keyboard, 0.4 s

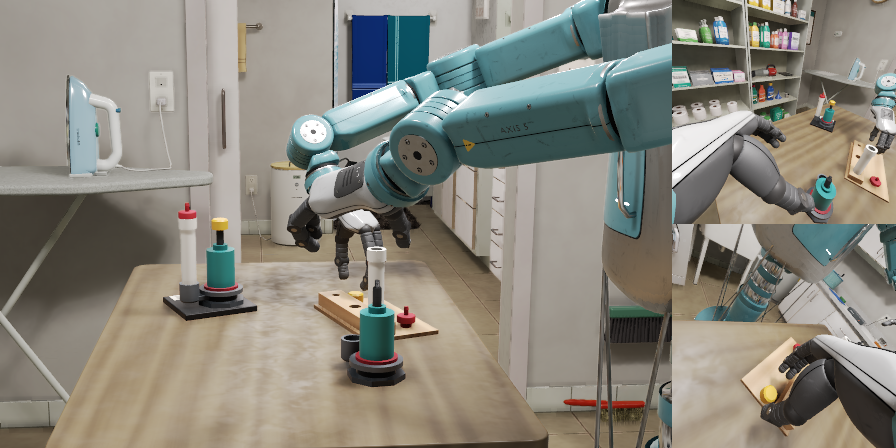R 34 371 1442, 1 100 0, 58 -1 -81, 52, tips 15 13 125, 21 80 126, 4 80 126. L 24 224 1039, 16 71 69, 97 -1 -23, 83, tips 15 2 124, 21 -96 126, 4 -96 126. Base. Camera 1136, 0 20 98, 100 0 0

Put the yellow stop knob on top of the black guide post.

R> f6 x6 thumb 0 5 0 index 0 -4 0 middle 0 -4 0
